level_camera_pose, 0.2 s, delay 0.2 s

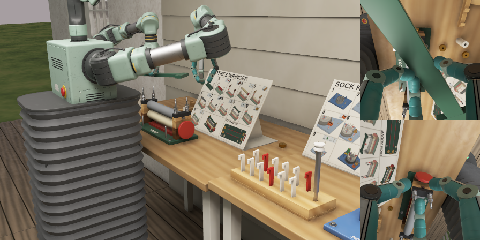R 84 288 1537, 0 100 0, -96 0 -29, 31, tips 0 -24 146, 21 12 146, -21 11 146. L -139 312 1869, 1 100 1, 44 -1 90, 25, tips 0 31 146, 6 -14 140, -6 -14 140. Base. Camera 566, -1 28 96, 100 3 0
R521572634500600500404500471031t500500500i500500500m500500500 L465578717501600501544499590025t500500500i500500500m500500500 B500500500

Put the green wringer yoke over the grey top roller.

R521572634500600500404500471032m501500500 L474581693502600501576498565010t500462480i482522482m519522481
